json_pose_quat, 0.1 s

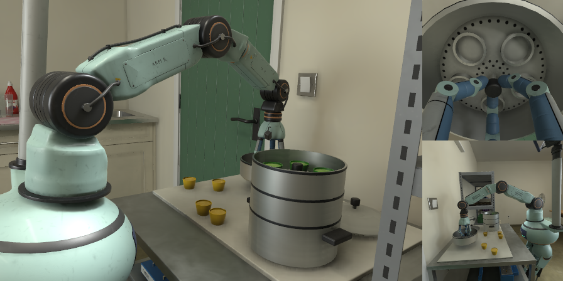R 635 143 103, 0 0 -100, -17 99 0, 17, tips 0 -16 146, 15 9 146, -15 8 146. Base. Camera -121 -662 394, 53 83 -19, 85 -53 3
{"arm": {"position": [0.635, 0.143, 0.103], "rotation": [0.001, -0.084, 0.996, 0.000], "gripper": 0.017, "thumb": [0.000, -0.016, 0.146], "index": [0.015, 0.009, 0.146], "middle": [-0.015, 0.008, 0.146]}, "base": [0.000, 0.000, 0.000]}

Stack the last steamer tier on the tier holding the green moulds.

{"arm": {"position": [0.615, 0.113, 0.144], "rotation": [-0.001, -0.084, 0.996, -0.001], "gripper": 0.002, "thumb": [0.000, 0.004, 0.135], "index": [-0.010, -0.006, 0.129], "middle": [0.010, -0.006, 0.129]}}
